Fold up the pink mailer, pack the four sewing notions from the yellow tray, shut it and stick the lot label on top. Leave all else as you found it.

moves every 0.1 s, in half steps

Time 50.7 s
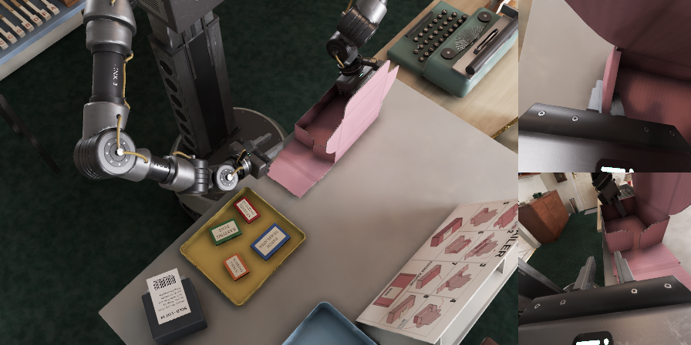C560 R492802447565531570574499432034e404729394 L557814483534589470434500425009e579724538

hold
hold
R498496468519512533472
R496492434538526564500
R496488409548536581500 L503502501496502502500
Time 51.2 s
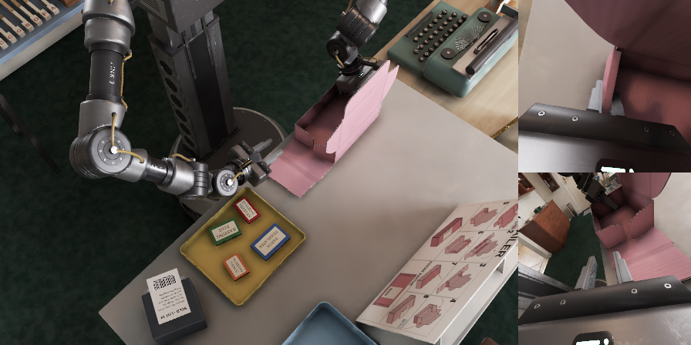C560 R491801439563537568562530427023e402726393 L557814483534589470434500425009e579724538

R495494412549538583500 L503502501493502503500
R498504415546540582500 L503502501491500504500
R503518420546544580500 L503500501491500504500
R506532422544548581500 L503500501491500504500e512498527
R509542428542548578500 L503500501491500504500e512498527
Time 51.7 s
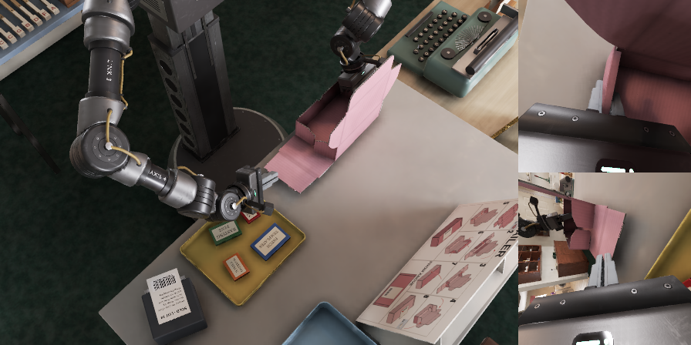C560 R491804419557552564495580440003e403722392 L558814483530589465434493425009e581724544

R514554449534542564500
R520562477526532547500
R534546517514518526500
R545516545e535514508
R540472554497502503500 L500502500501502497500
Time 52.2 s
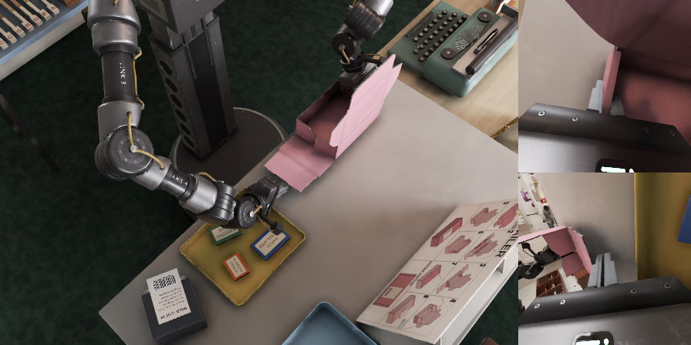C560 R497814418553557563462582457003e414729394 L558814483529589464434491426009e582724546

R527438545492500502500 L500502500504500494500
R524420538487500495500 L499502498507502490500
R529422539483500488518 L499502498507500490500
R535434548481500482500 L499502498506500493500
R538450553481500482540 L499502498504500494500
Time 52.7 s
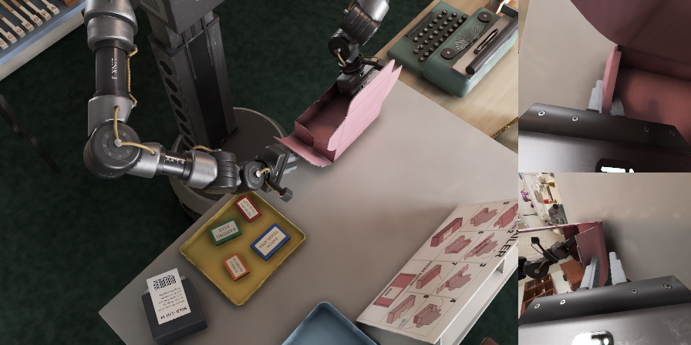C560 R504798428557561555466579448019e411720391 L557814483532589468433497426009e580724540

R544474553479500483531 L502502499
R551490549479500483500
R558502550481500482500e544520509 L503502501501498497500
R563504555481502482500e550524512
R550494556478504486500
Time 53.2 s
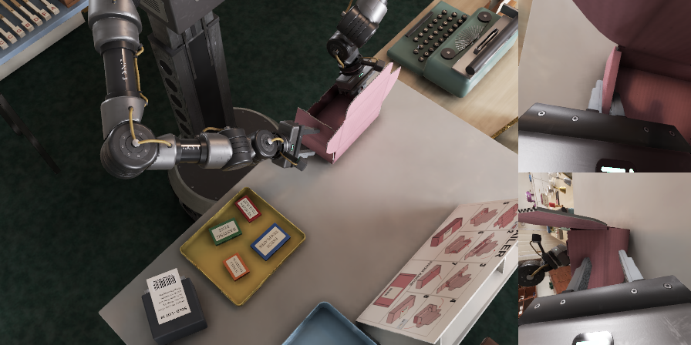C560 R519795443567560543478572434050e418723393 L557814483534589470433500426009e579724538

R531484549476506491500
R518504529478506495500
R514534511477508502500
R515550500463520521500 L501502497
R515544495445534538500
